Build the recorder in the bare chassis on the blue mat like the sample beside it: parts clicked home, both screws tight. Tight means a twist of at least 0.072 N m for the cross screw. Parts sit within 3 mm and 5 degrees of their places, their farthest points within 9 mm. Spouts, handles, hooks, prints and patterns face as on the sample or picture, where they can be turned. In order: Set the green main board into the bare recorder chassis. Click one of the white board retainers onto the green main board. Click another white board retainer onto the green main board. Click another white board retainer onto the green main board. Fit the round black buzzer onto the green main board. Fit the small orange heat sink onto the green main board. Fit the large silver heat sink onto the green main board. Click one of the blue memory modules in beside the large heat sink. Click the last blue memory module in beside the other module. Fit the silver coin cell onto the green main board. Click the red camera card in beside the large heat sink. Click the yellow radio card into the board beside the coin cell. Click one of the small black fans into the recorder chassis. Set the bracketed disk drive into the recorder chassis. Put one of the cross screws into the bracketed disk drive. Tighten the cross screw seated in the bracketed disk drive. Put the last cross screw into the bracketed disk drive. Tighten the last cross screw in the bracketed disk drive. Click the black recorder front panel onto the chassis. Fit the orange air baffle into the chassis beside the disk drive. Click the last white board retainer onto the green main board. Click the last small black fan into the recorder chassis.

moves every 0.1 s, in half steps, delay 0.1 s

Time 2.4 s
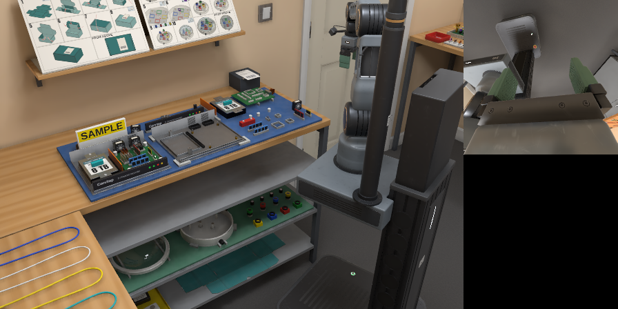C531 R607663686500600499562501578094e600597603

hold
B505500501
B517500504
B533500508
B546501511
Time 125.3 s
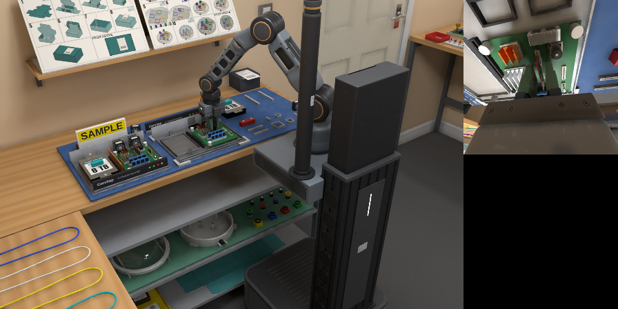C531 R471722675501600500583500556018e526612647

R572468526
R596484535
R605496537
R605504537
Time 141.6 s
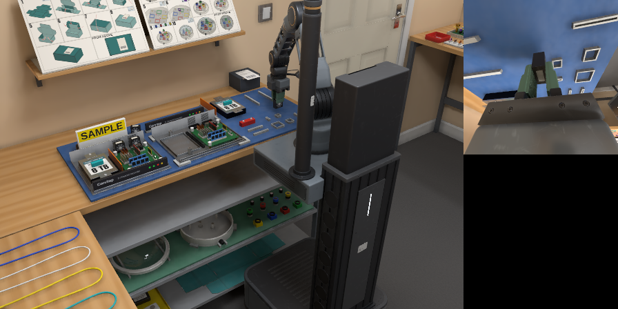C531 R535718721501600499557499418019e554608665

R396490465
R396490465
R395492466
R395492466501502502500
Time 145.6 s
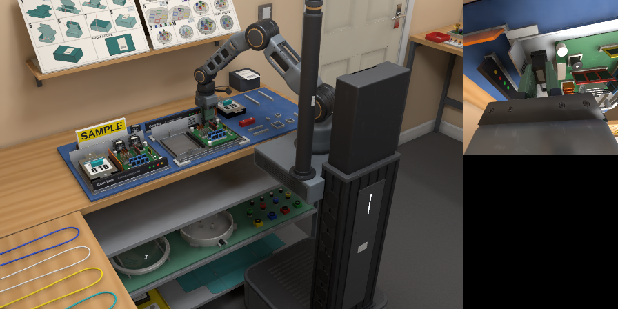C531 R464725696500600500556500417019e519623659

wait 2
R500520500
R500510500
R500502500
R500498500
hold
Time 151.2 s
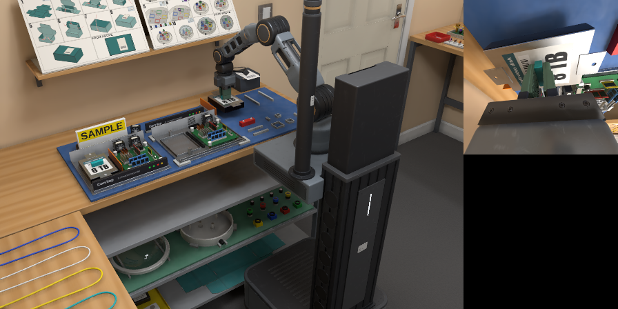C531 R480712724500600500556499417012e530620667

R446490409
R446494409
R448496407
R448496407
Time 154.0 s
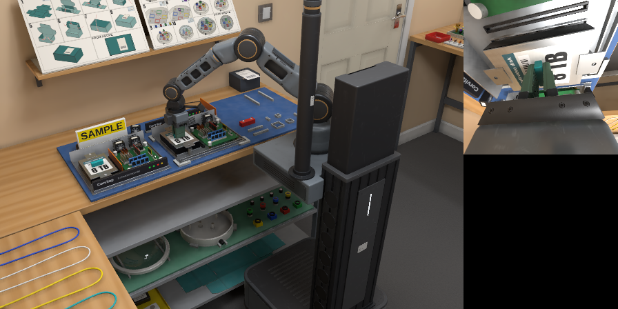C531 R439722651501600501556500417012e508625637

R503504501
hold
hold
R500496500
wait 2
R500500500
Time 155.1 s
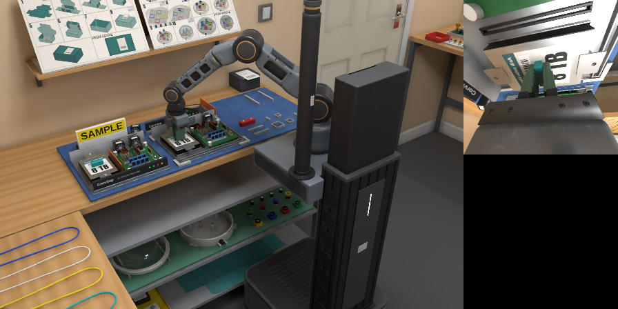C531 R439724651501600500556500417012e507626638

hold
R500496500500500500500
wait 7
R500500500500500500514
hold
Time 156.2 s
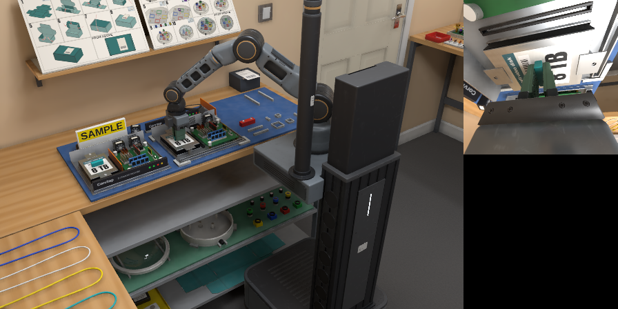C531 R439724651501600500556499417012e508626638

hold
hold
hold
hold
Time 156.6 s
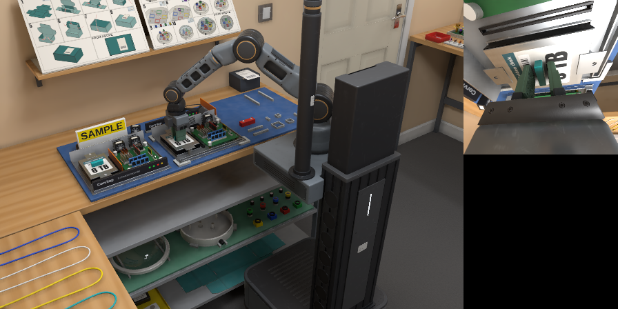C531 R439724651501600500556500417026e508626638

R503484501
R505468501502496499500
R521460511502484499500
R538464524500470500500
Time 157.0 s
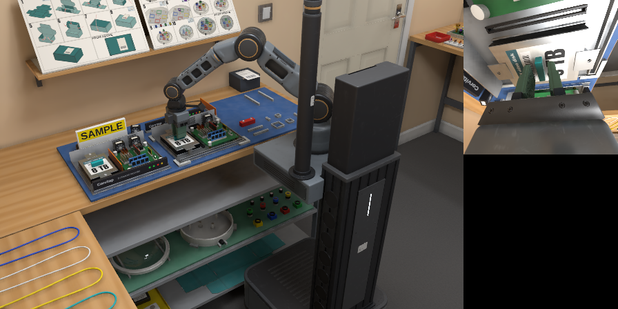C531 R441719652501600501560500420026e511622637

R556480538500454500500
R570498546500442500500
R576506547500438500500
R576504547500438500500
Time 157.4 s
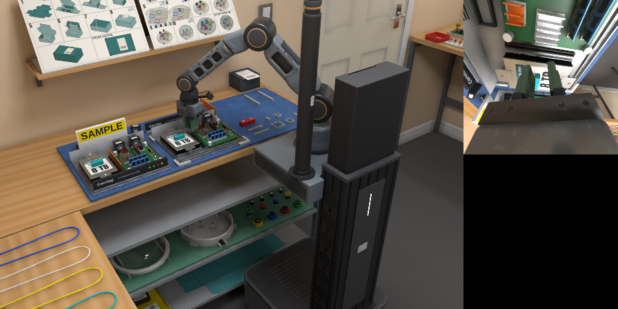C531 R455717661500600500587500450026e520615641

R577504549500438500500
R577506549500438500500
R574506548502438499500
R573504547502436499500
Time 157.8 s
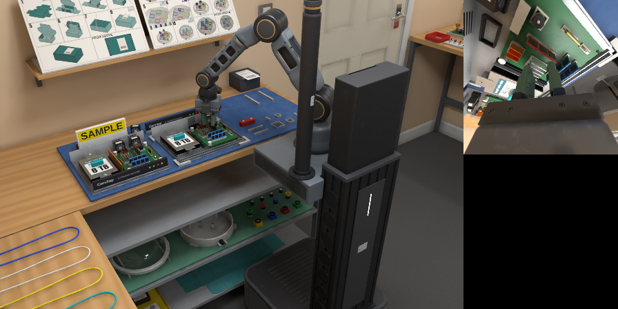C531 R472718672499600500600501495026e528610645

R576506547499436498500
R579506548499438498500
R577508549502438499500
R577508549502436499500
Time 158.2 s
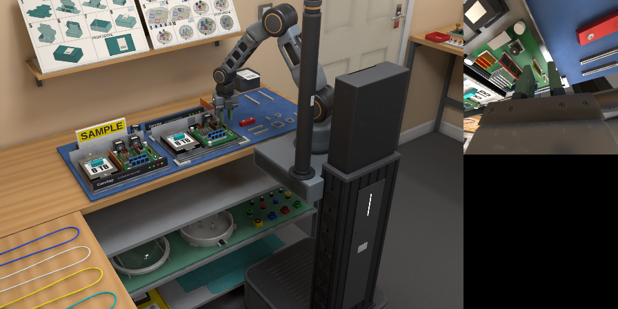C531 R489719682500600499591501541026e536607649

R572508545501440497500
R562506540501448497500
R546506528500462500500
R528504518500476500500
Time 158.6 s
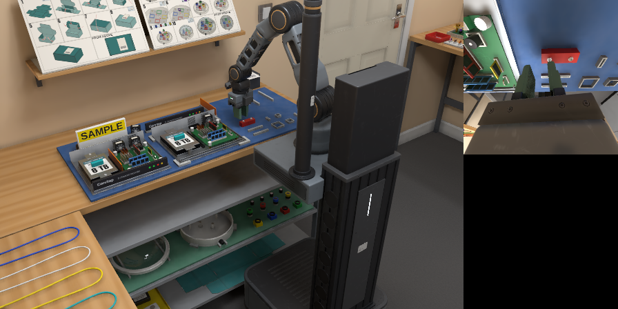C531 R502721691500600499569501572026e541606652

R512502509
hold
hold
hold
hold
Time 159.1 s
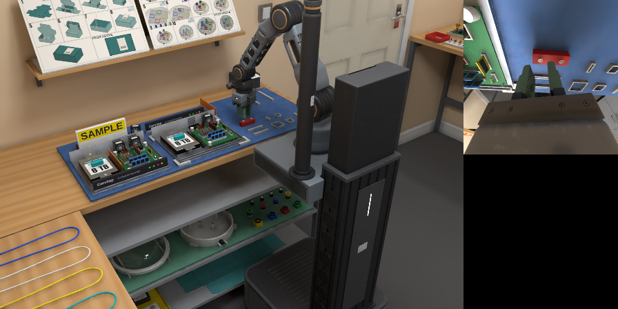C531 R503721692500600499566500575026e542606653

hold
R498514504502500499497
R494528506
R493532504
R497526502
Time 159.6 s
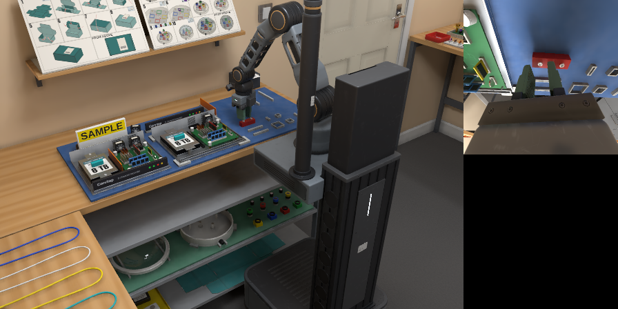C531 R503725692501600500566500575023e539608656

R500514500
hold
hold
R500500500500500500477
hold
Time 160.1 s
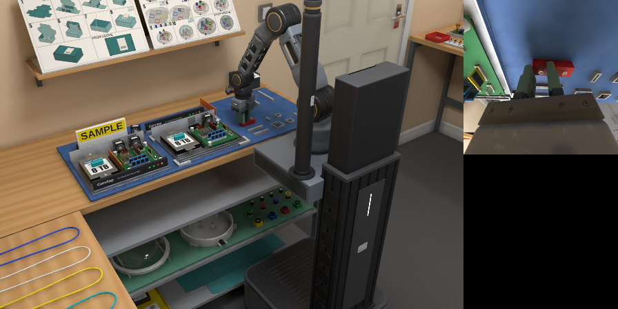C531 R502728693501600500566500575023e538609657

hold
hold
hold
hold
hold
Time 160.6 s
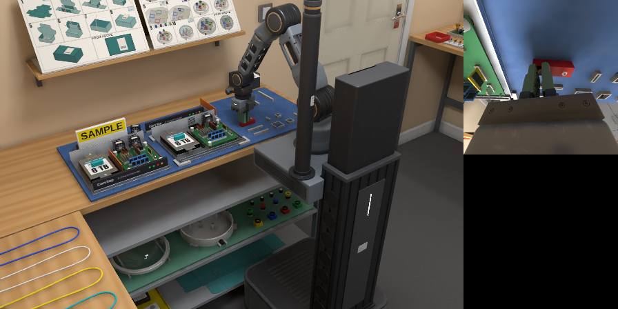C531 R502728693501600500566500575007e538609657

hold
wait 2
R496480498
R493462493500494500500
R482462478500468500500
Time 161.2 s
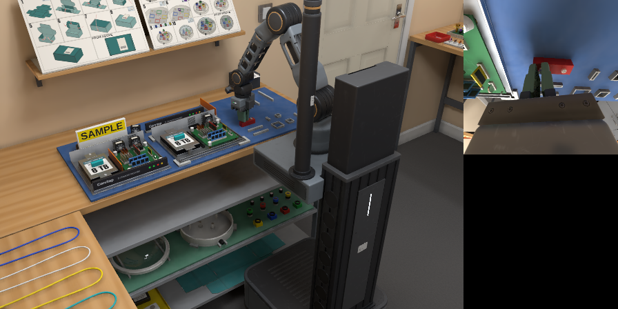C531 R502724692501600500564499576007e539607654

R470472467500438500500
R462482457500420500500
R456488452500412500500
R455490450500410500500
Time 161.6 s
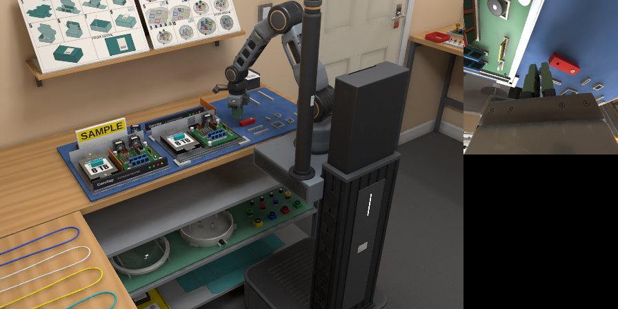C531 R494719683501600501514499599007e539605648

R455490450500410500500
R454492448500410500500
R452492445498408501500
R451494443498408501500
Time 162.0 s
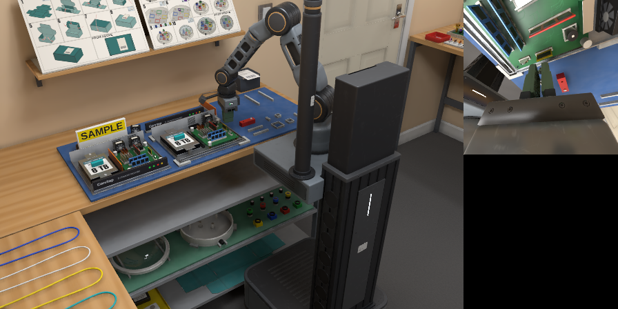C531 R484717671500600500448500585007e535605643

R451496443500410500500
R452496445500410500500
R455496450500410500500
R456496452500410500500
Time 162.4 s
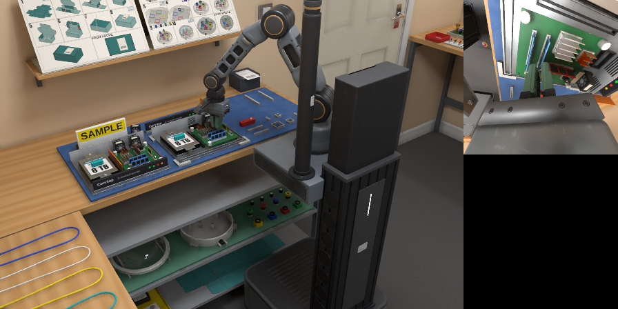C531 R474716660500600500405500532007e531607639

R455496450500410500500
R456496447500410500500
R456494447499410498500
R454494448500410500500
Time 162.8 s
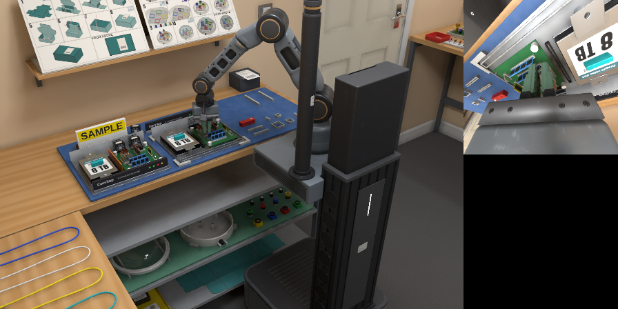C531 R464715648501600500406501465007e526609635

R454496448498410501500
R456496452498410501500
R461500456500414500500
R468510463500432500500
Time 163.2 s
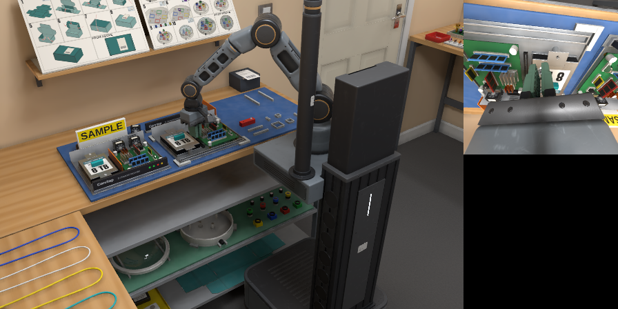C531 R455715637501600500449500414007e521612631

R476520472500454500500
R486526485500478500500
R494526494
R499518498
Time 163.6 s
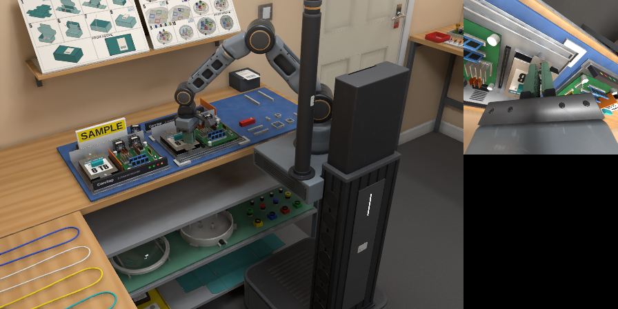C531 R451720633501600500468501405007e516616629

hold
hold
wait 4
R498502501
R499506503
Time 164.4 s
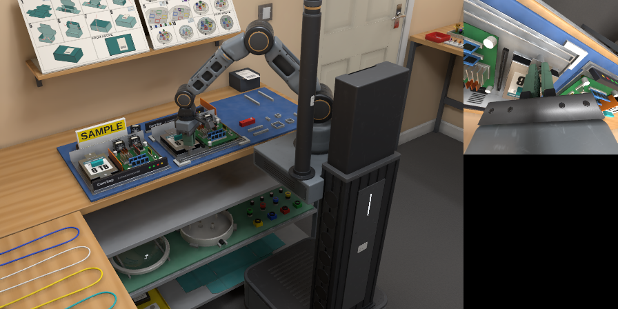C531 R451721633501600500468500405007e516616629

R499508503
R498506501
R500506500
R500506500
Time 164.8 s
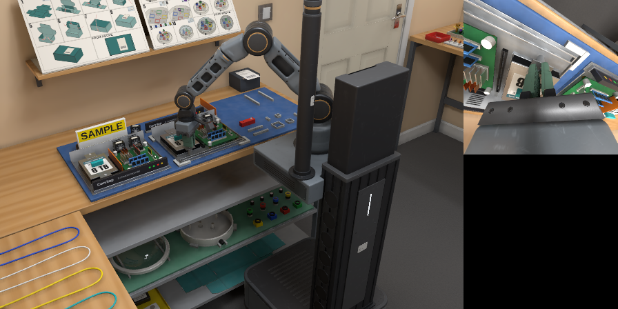C531 R451722634501600500468500405007e515617629

R500506500
hold
hold
R500502500500548500500
R500504500500598500500
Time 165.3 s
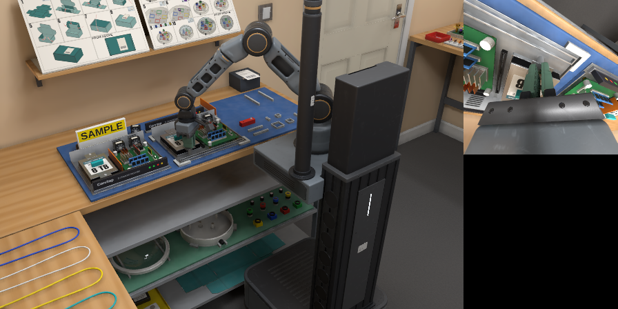C531 R451723634501600500464500407007e515617629

R500504500500616500500
R500502500500620500500
R500502500500620500500
R498504501500620500500
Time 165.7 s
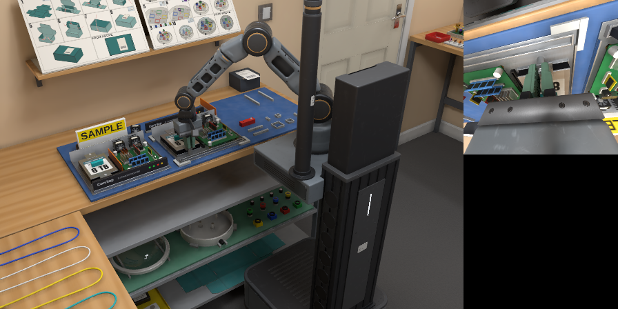C531 R451723634501600500405501468007e515617629

R498502501500618500500
R498502501500620500500
R497502499500620500500
R497504499500620500500
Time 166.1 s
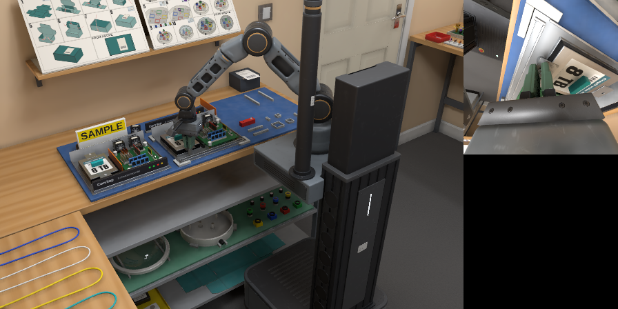C531 R451723634501600500415501553007e515617629

R497502499500618500500
R497502499500620500500
R497502499500620500500
R498502501500618500500
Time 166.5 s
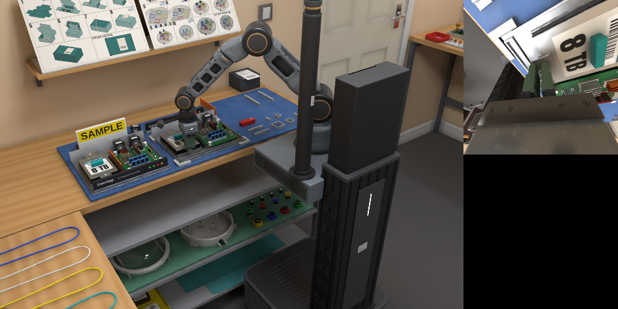C531 R451723634501600500488500599007e515617629

R497502502500618500500
R497504502500620500500
R497502502501620502500
R497502502501618502500
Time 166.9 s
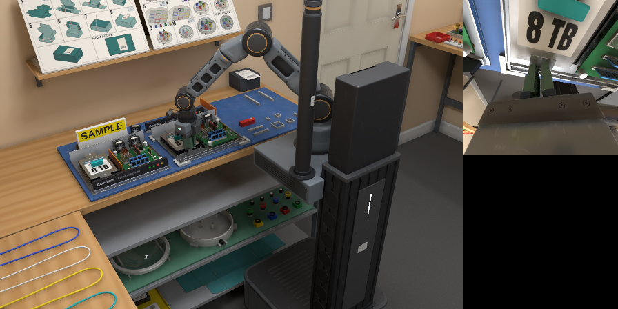C531 R451723633502600500570499572007e514617629

R498502501501620502500
R498502501500620500500
R498502501500618500500
R498502501502620499500
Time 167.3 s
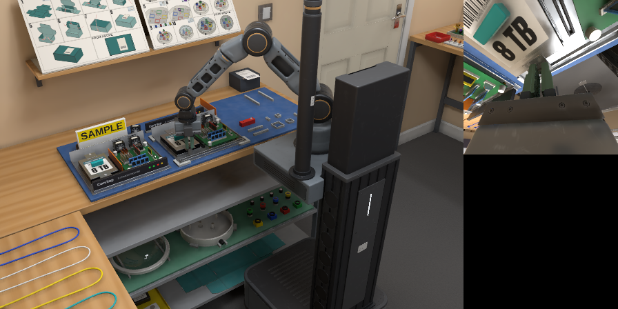C531 R451723633501600499600499491007e515617629

R499502503502620499500
R499502503500618500500
R499502503501618502500
R499502503502602499510
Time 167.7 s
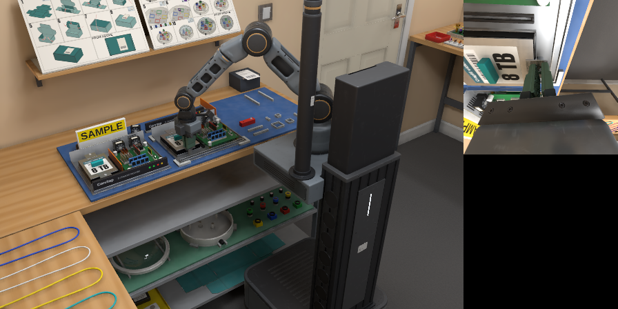C531 R451723633501600499556499417007e515617629

R498502501500520500506
R498502501500432500500
R501502502500390500500
R502500499500380500500
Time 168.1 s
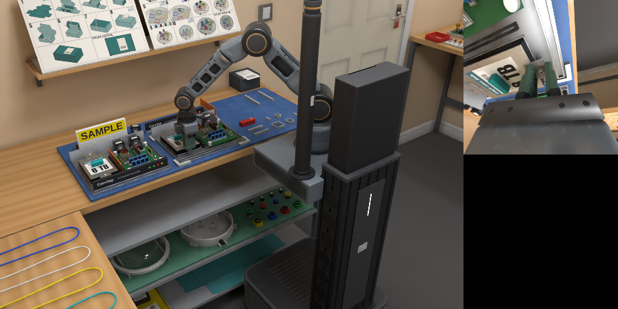C531 R451723634502600500559499420017e514618630

R500500500500380500500
R500500500498380501500
R500500500498380501500
R501500502500382500500
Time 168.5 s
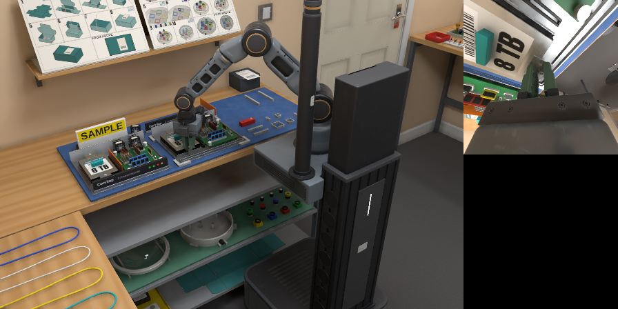C531 R451724634501600499600499497013e514617630

R500500500500382500500
R500500500500382500500
R500500500500380500500
R500500500500382500500
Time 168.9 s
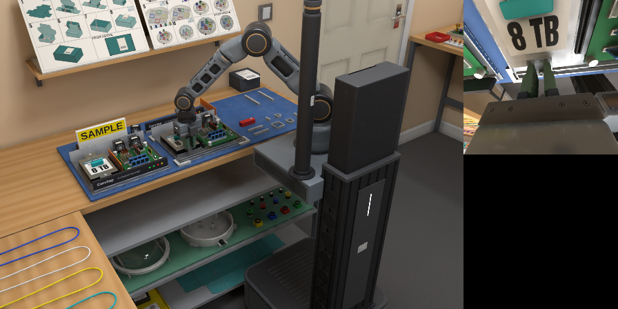C531 R451724634501600500565499576013e514617629

R500500500498382501500
R500500500498380501500
R500498500500380500500
R500500500500382500500
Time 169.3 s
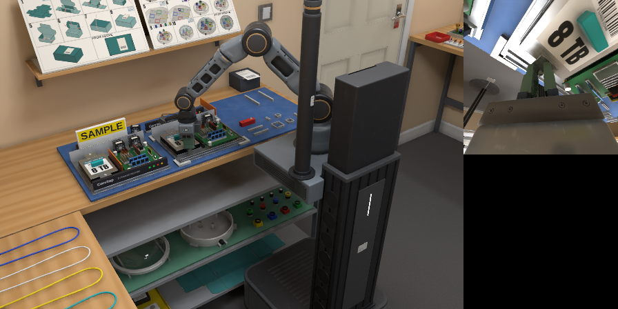C531 R451724634501600499481501598013e514617630

R500500500500382500500
R501500502500382500500
R500500500500380500500
R500500500500380500500
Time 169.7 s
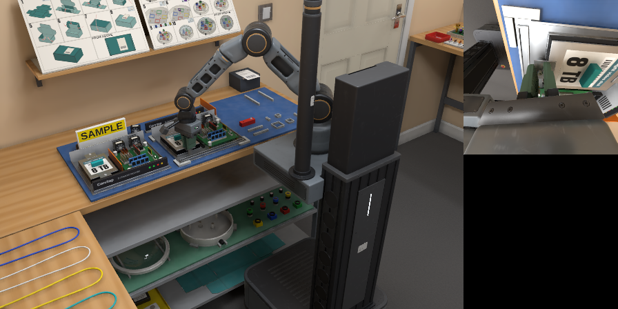C531 R451723634501600500412501547013e514617630

R500500500500382500500
R500500500500382500500
R500500500498382501500
R500500500498382501500
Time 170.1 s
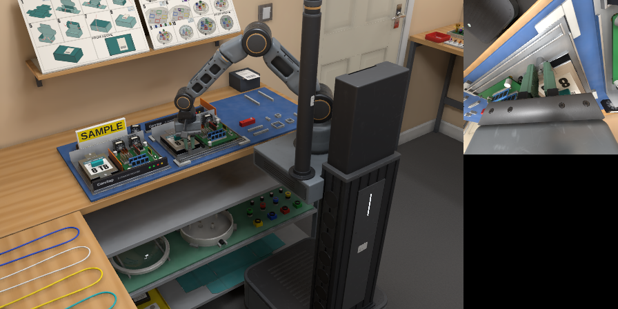C531 R451724634501600500409501460013e514618629

R501500502500382500500
R500500500500388500494
R500500500500430500500
hold
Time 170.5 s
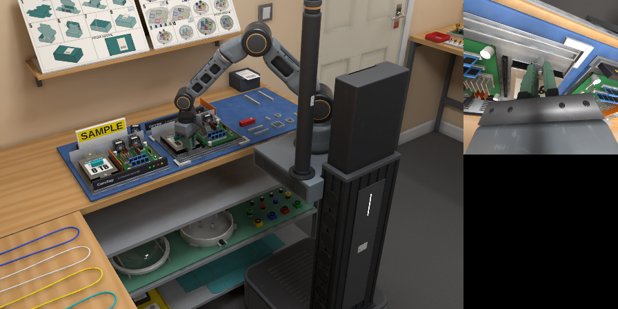C531 R451724634501600500468500405013e514618629

hold
R502498499500500500500
hold
hold
R502500499500550500500
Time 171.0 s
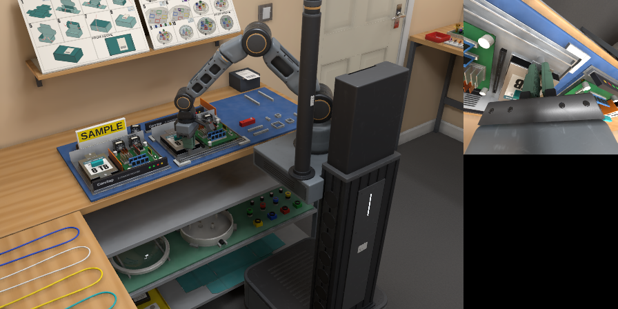C531 R451724634501600500472500404008e514617629

R501500502500600500500
R500500500500618500500
R500500500500620500500
R500500500500620500500
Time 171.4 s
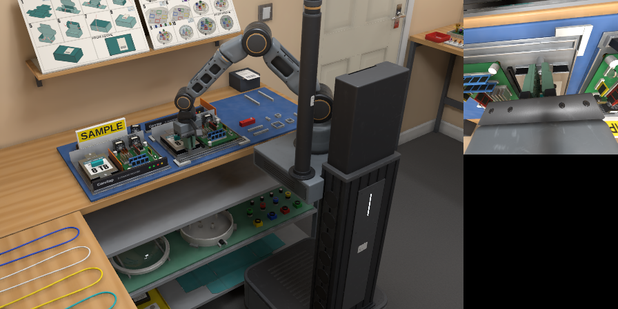C531 R451724634501600500411501454008e514617630

R499500498500620500500
R499500498500618500500
R499500498500618500500
R497500499500618500500
